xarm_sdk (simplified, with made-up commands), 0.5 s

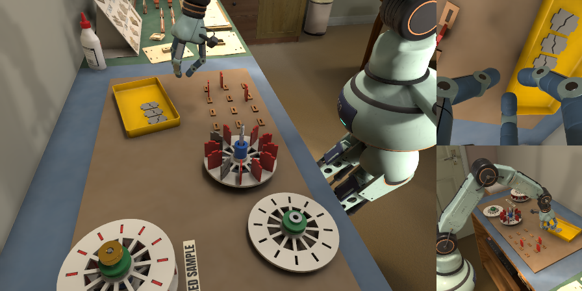R 575 58 109, 25 12 -96, 93 23 27, 22, tips 0 -20 147, 16 9 146, -16 9 147. Base. Camera 444 801 487, 3 -75 -66, -100 -4 0
arm.set_servo_cartesian([574.6, 58.4, 108.9, 164.0, -3.3, 104.8])
arm.set_gripper_position(132)
arm.move_thumb(0.0, -19.6, 146.8)
arm.move_index(16.4, 9.1, 146.3)
arm.move_middle(-16.4, 9.3, 146.6)
base.move(0.0, 0.0, 0.0)

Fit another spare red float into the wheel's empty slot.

arm.set_servo_cartesian([504.4, 30.3, 89.0, 180.0, -0.4, 93.4])
arm.set_gripper_position(131)
arm.move_thumb(0.0, -19.7, 146.5)
arm.move_index(15.8, 9.1, 146.3)
arm.move_middle(-16.8, 9.3, 146.5)
base.move(0.1, 0.0, 0.0)
